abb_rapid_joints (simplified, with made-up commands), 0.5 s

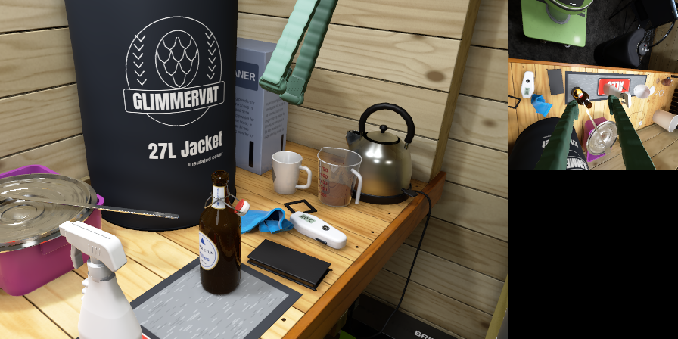R joints 14 15 102 30 67 -38, 593 21 398, 9 44 -89, -21 88 42, 79. Torso joints 99. Camera 212 603 584, 54 -72 -43, -79 -61 3
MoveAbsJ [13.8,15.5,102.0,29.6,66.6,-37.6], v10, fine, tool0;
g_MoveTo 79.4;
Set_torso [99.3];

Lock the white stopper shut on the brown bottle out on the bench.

MoveAbsJ [6.2,16.5,113.9,28.2,41.8,-52.4], v200, fine, tool0;
g_MoveTo 71.4;
